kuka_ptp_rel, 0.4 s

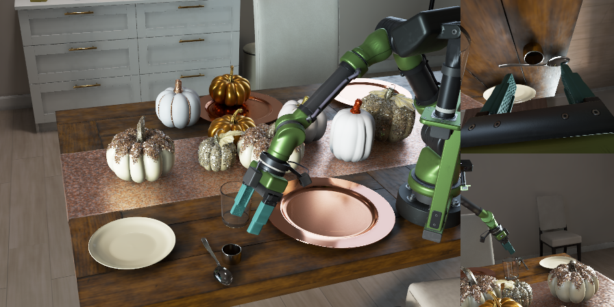R joints -38 29 11 102 -8 24 -9, 345 400 862, 26 40 -88, -79 62 5, 74. Camera -71 1332 1552, 39 -80 -46, -89 -45 2

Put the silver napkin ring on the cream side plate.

PTP_REL {A1 1.26, A2 4.02, A3 1.29, A4 0.75, A5 -0.04, A6 -8.39, A7 -1.81}
